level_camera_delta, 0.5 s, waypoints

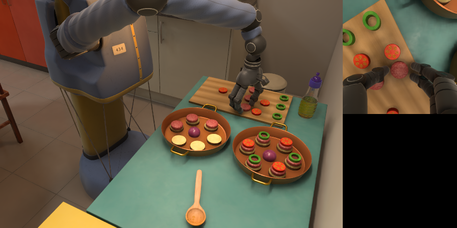R 302 695 1022, 0 100 0, -85 0 -52, 52, tips 0 -38 176, 15 37 178, -15 37 178. Base. Camera 729, 0 59 81, 100 0 0

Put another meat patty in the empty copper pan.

R500500500500499500487t500507500i500493500m500493500 B500500500
